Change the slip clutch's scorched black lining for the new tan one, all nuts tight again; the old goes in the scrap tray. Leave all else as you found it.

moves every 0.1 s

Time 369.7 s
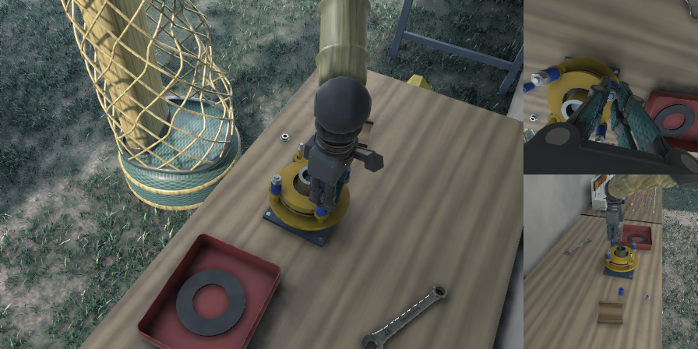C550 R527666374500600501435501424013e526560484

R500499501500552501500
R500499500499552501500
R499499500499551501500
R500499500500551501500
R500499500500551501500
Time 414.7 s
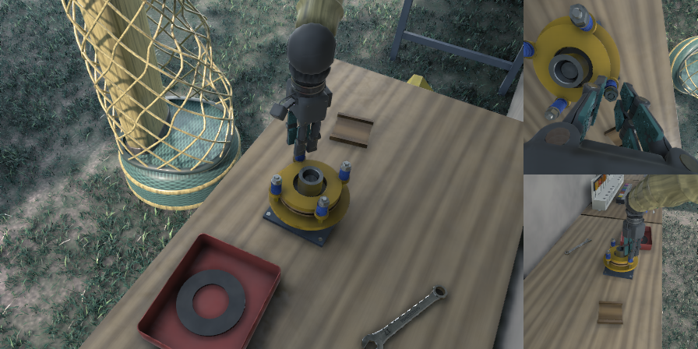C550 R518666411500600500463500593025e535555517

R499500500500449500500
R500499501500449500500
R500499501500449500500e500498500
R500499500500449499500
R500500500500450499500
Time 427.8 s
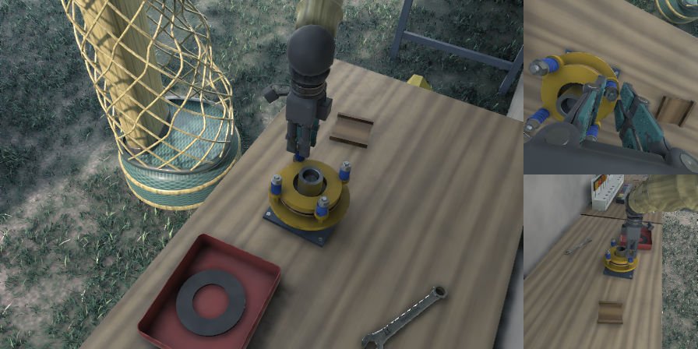C550 R518666411500600500535500594025e536558518

R500499501500449499500
R500500501500449499500
R500500500500449500500
R500499500500449500500
R500499500500449500500
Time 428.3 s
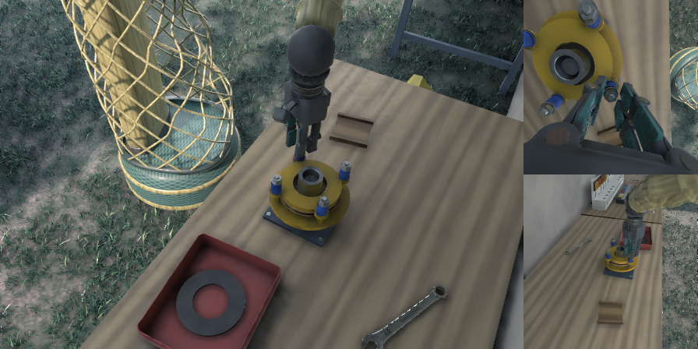C550 R518666411500600500445500583025e535555517

R499499500500449500500e500499500
R499500501500449500500
R500500501500449499500
R500499500500449499500
R499499500500449500500
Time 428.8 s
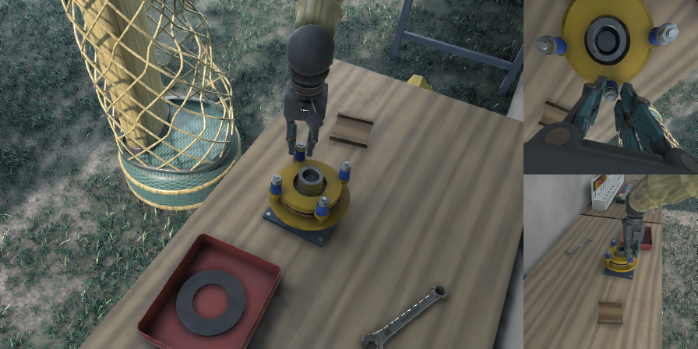C550 R518666410500600500400500503025e535553516

R500500501500449500500
R501499501500449500500
R500499500500450500500
R500499500500449500500
R500500501500449500500e498495496
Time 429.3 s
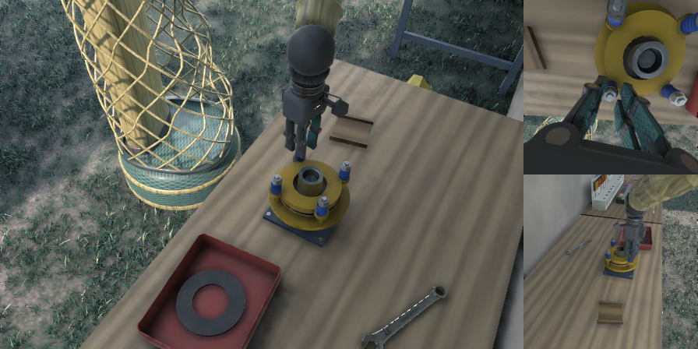C550 R518666410500600500439500421025e534550514

R500500501500449499500
R500499501500449499500
R500498500500449500500e498494495
R499500500500449500500
R500500500500449500500
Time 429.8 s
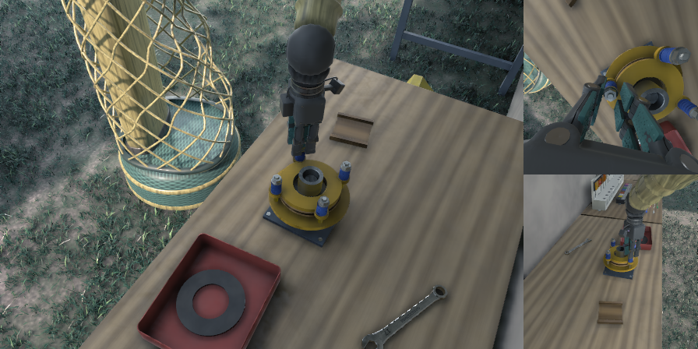C550 R518666411500600500529500404025e533546512

R500499501500449500500
R500499501500448500475
R499499501500461500500
R500499501500481500500
hold
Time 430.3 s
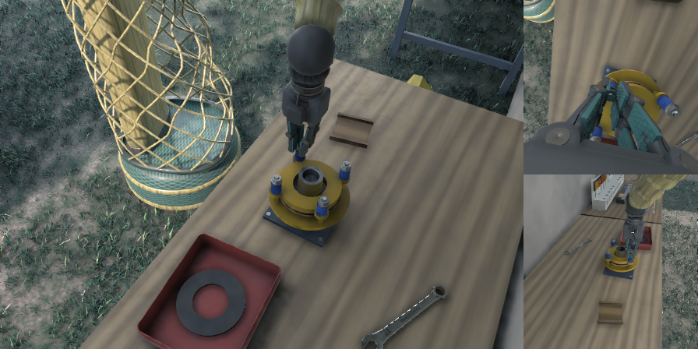C550 R518666411500600500585500448013e531541509

hold
R499499500500515500500e502506503
R499499500500536500500
R499499500500549500500
R500499500500552500500
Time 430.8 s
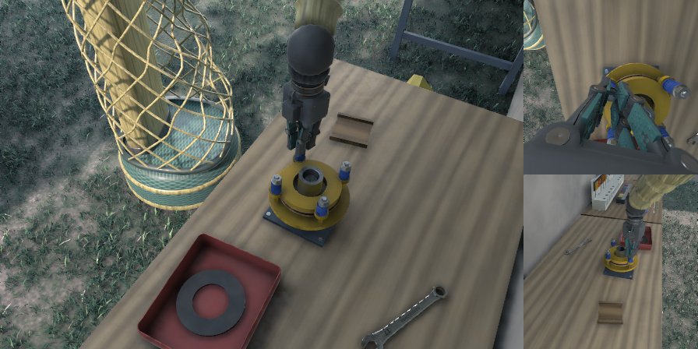C550 R518667411500600500557500418013e532544511

R500499500500552501500
R500499500500552501500
R499499500500552500500
R499499500500551500500
R499499500500551500500
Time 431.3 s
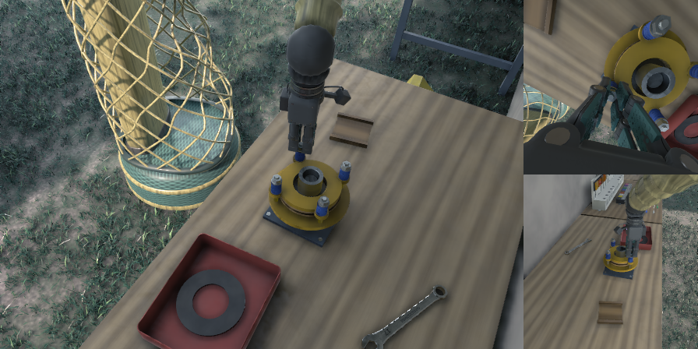C550 R518667411500600500475500403013e534548513

R499499500500552501500
R500499500500552501500
R500499500500551501500
R500499500499551501500
R499499500499551501500e502509505
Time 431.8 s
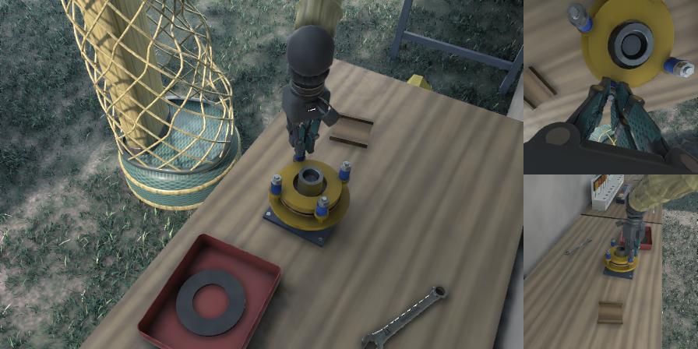C550 R518667411500600500404500473013e534552515

R499499500500551501500
R499499500500551501500
R499499500500551501500
R500499500500551501500
R500499500500552501500
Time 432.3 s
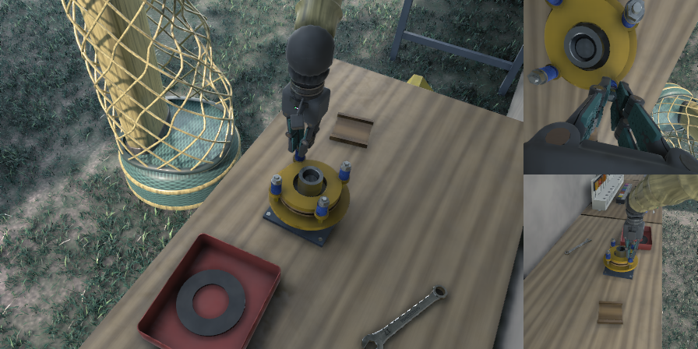C550 R518667411500600500416500555013e535555516

R500499500500551501500
R499499500500550501500
R499499500500547501500
R499499500500544501500
R500499500499539500500
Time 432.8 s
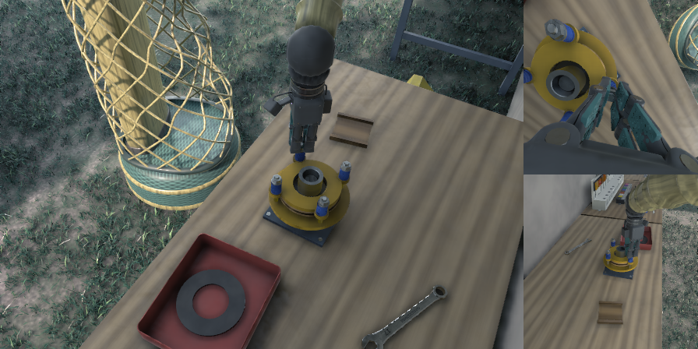C550 R518667411500600501500499600013e535557517

R500499500499535500500
R500500500500531500500e501505502
R500500500500528500500
R500500500500525500500
R500500500500521500500
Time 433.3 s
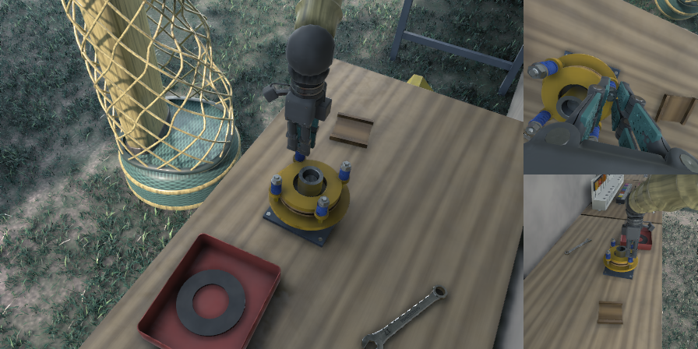C550 R518667411500600500551500586015e536558518

R500500500500513500500
hold
hold
R500500500500500500517
hold
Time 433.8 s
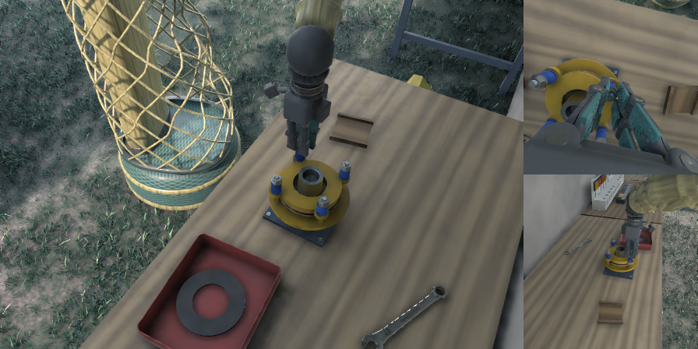C550 R518667411500600500560499580016e536558518

hold
hold
hold
hold
hold
R499493500500500500528
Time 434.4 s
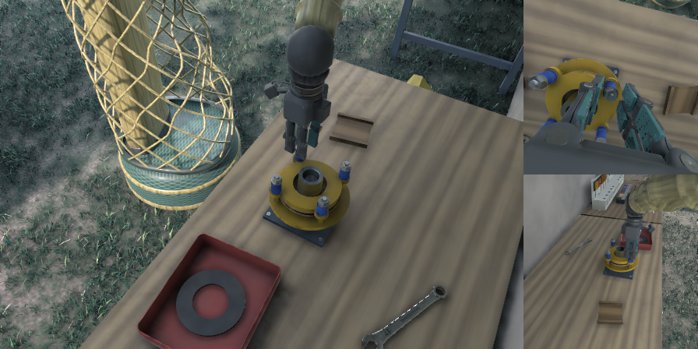C550 R518667411500600500560500580032e536558518

R499485501
R497473501
R493463502
R482457504
R472458505
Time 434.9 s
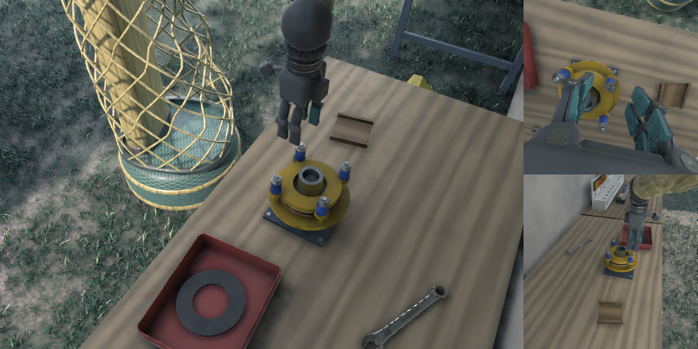C550 R514652411501600500560500580060e535548521

R468463505
R470469505500500501500
R479478504
R487486503
R494494501
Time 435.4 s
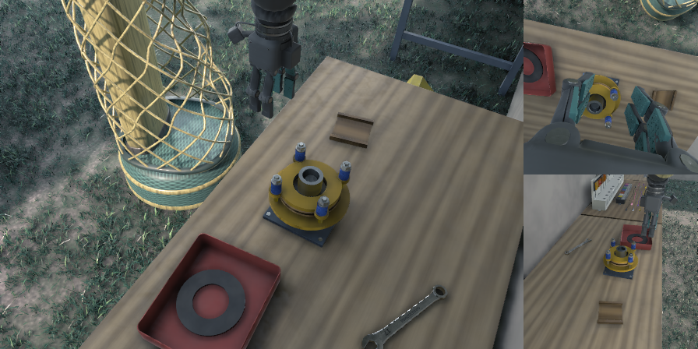C550 R501637414500600500560500580060e533538522

R498499501
hold
hold
hold
hold
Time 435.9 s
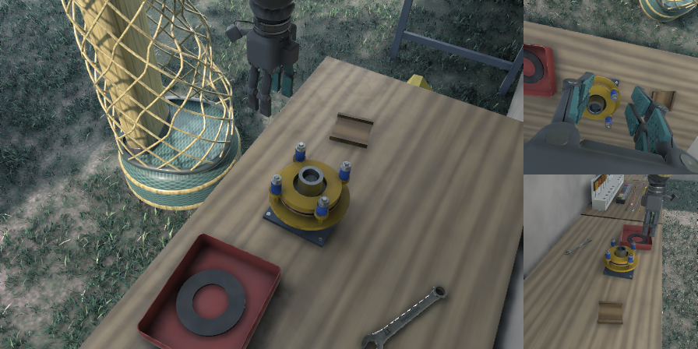C550 R501637414500600500560500580060e533538522

hold
hold
R500499500
hold
hold
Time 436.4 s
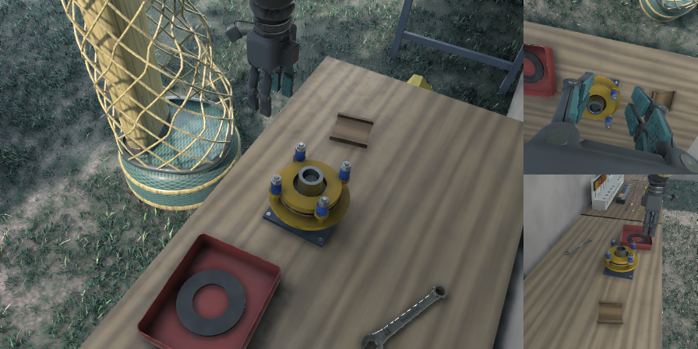C550 R501637414500600500560500580060e533538522

done
